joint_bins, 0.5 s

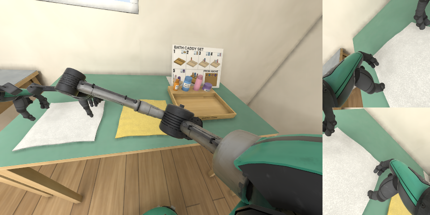R joints 75 7 -59 78 22 -93 65, 634 12 54, 0 1 -100, 97 -24 0, 55, tips 15 12 124, 24 82 126, 6 82 125, -10 40 66, -21 39 59. L joints 106 42 -101 72 90 -45 9, 695 205 58, 0 0 -100, -92 40 0, 55, tips 15 -12 125, 24 -82 126, 7 -82 126, -10 -40 66, -21 -40 59. Torso joints 175. Base. Head -31 31. Camera 171 -46 425, 61 -44 -66, -50 -86 11

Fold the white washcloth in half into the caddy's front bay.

117 131 124 133 122 135 132 148 128 128 128 128 128 128 128 128 128 128 128 128 128 128 128 119 134 125 137 117 138 137 147 128 128 128 128 128 128 128 128 128 128 128 128 128 128 128 128 128 128 128 128 128
